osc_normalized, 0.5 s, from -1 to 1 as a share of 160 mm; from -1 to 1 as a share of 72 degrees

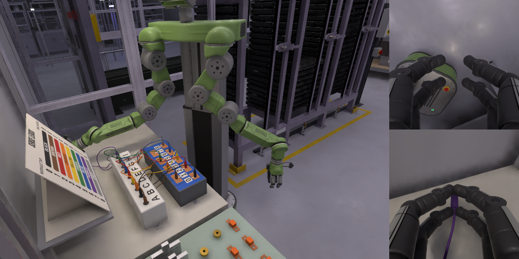R 577 -548 877, 63 -65 -43, -72 -69 0, 0, tips 19 -6 146, 18 5 146, -18 9 147, -18 -9 146. L 4 489 670, 0 1 -100, 89 47 0, 24, tips 18 20 146, 18 -20 147, -18 -20 147, -18 20 147. Base. Camera 1040 661 1586, -73 -48 -49, -52 85 -6

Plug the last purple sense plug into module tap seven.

[-0.001, 0.004, 0.489, 0.000, 0.000, 0.000, 1.00, 0.000, 0.000, 0.000, 0.000, 0.000, 0.000, 0.000, 0.000, 0.000, 0.000, 0.000, 0.000, 0.000, 0.000, 0.000, 0.000, 0.000, 0.000, 0.63, 0.000, 0.000, 0.000, 0.000, 0.000, 0.000, 0.000, 0.000, 0.000, 0.000, 0.000, 0.000, 0.000, 0.000, 0.000]
